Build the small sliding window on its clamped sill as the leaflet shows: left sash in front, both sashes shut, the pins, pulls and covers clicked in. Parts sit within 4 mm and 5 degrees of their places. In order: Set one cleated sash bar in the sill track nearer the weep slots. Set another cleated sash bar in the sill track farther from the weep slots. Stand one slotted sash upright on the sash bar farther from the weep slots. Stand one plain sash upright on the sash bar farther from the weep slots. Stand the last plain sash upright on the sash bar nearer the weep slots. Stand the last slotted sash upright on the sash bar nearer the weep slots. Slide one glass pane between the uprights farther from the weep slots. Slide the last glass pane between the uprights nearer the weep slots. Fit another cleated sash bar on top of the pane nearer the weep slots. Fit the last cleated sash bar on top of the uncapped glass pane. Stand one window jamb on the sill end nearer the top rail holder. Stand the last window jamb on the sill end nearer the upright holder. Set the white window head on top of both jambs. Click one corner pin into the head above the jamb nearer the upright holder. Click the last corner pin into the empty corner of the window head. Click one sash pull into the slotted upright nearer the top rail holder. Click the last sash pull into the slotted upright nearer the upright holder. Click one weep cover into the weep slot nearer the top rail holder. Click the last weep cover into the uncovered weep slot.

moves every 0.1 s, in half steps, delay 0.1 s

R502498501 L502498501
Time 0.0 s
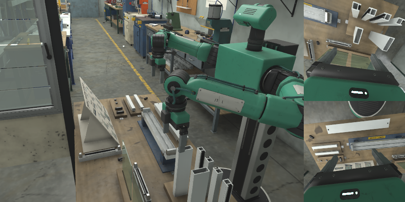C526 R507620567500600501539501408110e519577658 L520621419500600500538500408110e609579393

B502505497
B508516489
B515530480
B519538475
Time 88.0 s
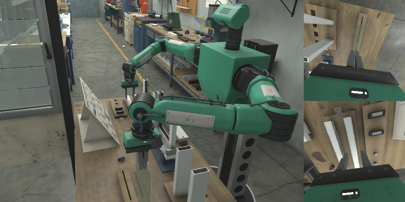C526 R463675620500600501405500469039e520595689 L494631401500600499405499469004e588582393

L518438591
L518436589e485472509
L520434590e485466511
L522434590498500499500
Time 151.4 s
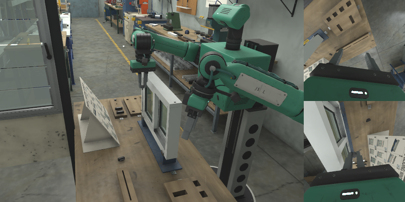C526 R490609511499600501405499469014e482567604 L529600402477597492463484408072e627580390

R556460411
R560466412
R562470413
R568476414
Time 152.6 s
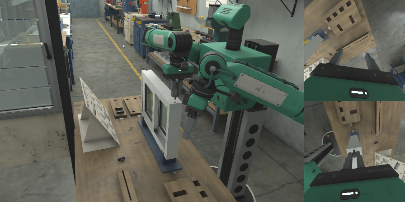C526 R524600468498600501405498469014e500558557 L529600403477597493463484408072e627579390

hold
hold
hold
R501498504
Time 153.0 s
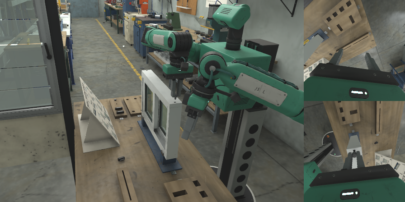C526 R524600468498600501405499469014e500558557 L529600402477597493463484408072e627579390

R500498506
hold
hold
hold
R503508503501500498500
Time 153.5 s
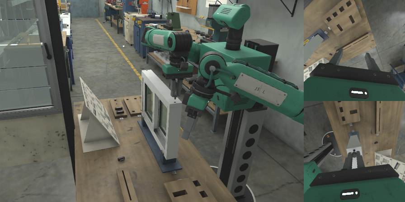C526 R524600468498600501405499469014e500558557 L529600403477597493463484408072e627579390

R503518505
R501520504
R501518504
R501516502
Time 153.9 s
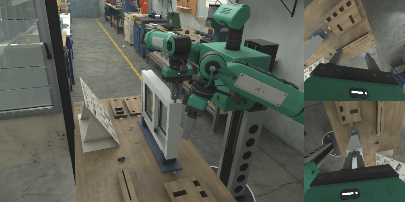C526 R524603468499600501405499469014e499559557 L529600403477597493463484408072e627579390

R501516502
hold
hold
hold
R501516504
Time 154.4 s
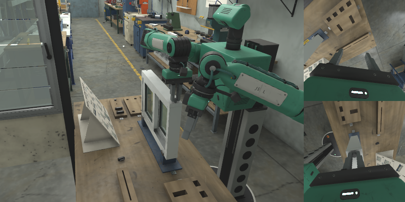C526 R524605468499600500405499469014e499561557 L529600403477597493463484408072e627579390

R501524504
R501530504
R501534504
R501526502
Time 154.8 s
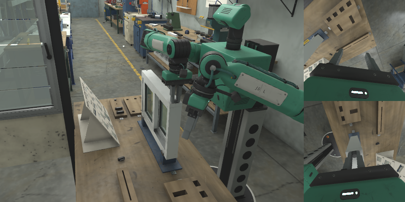C526 R524607468499600500405499469015e498561557 L529600403477597492463484408072e627579390

R501520504
R501512504
R501504502
R501496502
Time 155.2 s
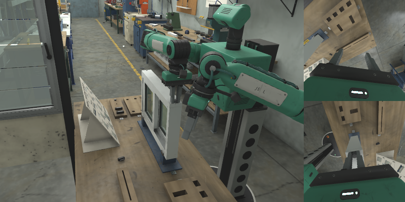C526 R524607468499600500405499469014e498562557 L529600403477597493463484408072e627579390

R501490504
R503488505
hold
hold
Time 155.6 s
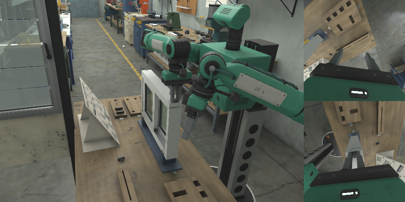C526 R524606468499600500405499469014e498561557 L529600402477597493463484408072e627579390

hold
R501502502
R501508502
hold
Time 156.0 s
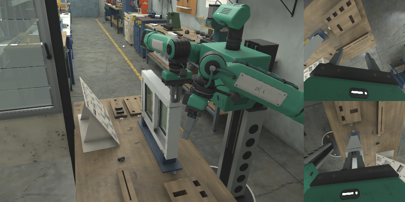C526 R524607468499600501405499469014e498561557 L529600403477597493463484408072e627579390

R501500504500500500518
hold
R501500502
hold
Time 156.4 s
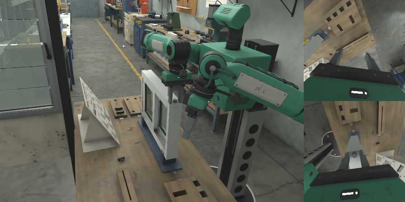C526 R524607469499600501405499469032e498561557 L529600403477597493463484408072e627579390

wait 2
R501482502
R501464504
R495460511
R486470523
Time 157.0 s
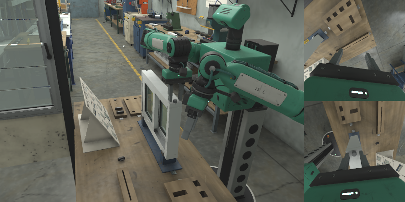C526 R524604468499600501405500469032e499560557 L529600402477597493463484408072e627579390

R461482546
R441492567
R427500582
R424504586
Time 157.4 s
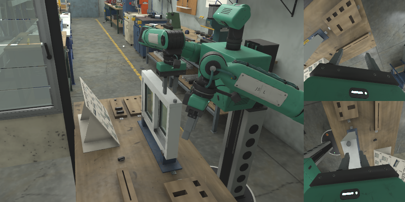C526 R516600477499600501405499469032e494559566 L529600402477597493463484408072e627579390

R427508589
R432514588e469514589
R435522591500500500500
R438528594
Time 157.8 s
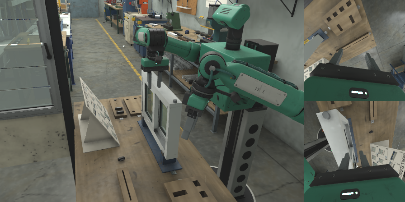C526 R500602495499600501405500469032e486561585 L529600403477597493463484408072e627579390

R442534595
R445538593
R449542594
R453544593
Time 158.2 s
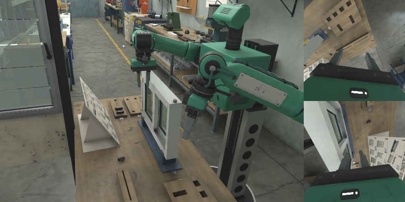C526 R488609514500600501405500469032e482568606 L529600403477597493463484408072e627579390

R455548594
R457548594e507530593
R459550595
R461552593
